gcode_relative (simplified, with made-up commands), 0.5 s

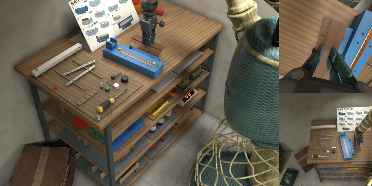R 526 -478 93, 0 0 -100, 58 81 0, 22. Base. Camera 601 1130 1276, -1 -71 -70, -100 1 0

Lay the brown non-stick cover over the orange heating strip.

G91 G1 X50.4 Y86.2 Z15.4 A0.0 B-0.1 C0.4 S16.5
